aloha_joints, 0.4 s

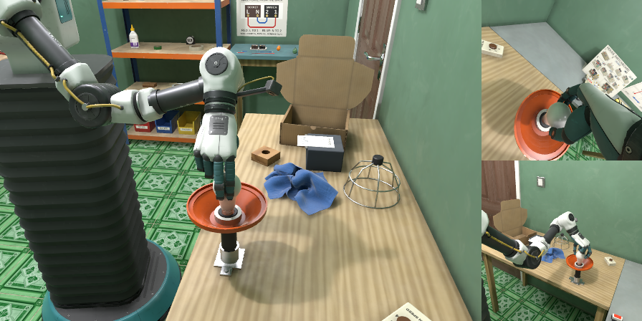R joints 35 19 71 -22 -103 79, 496 -490 199, -1 0 -100, -11 -99 0, 49, tips 16 12 124, 24 76 126, 7 76 126, -10 43 56, -22 42 51. Torso joints 448. Base. Camera 496 -1055 574, 4 87 -49, 100 -6 -1
[0.611, 0.340, 1.231, -0.378, -1.804, 1.380, 0.51, 0.016, 0.012, 0.124, 0.024, 0.076, 0.126, 0.007, 0.076, 0.126, -0.010, 0.043, 0.056, -0.022, 0.042, 0.051, 0.448, 0.000, 0.000, 0.000]

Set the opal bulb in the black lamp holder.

[0.611, 0.339, 1.230, -0.378, -1.803, 1.380, 0.68, 0.015, 0.005, 0.124, 0.024, 0.085, 0.125, 0.007, 0.085, 0.126, -0.010, 0.041, 0.059, -0.022, 0.040, 0.054, 0.448, 0.000, 0.000, 0.000]
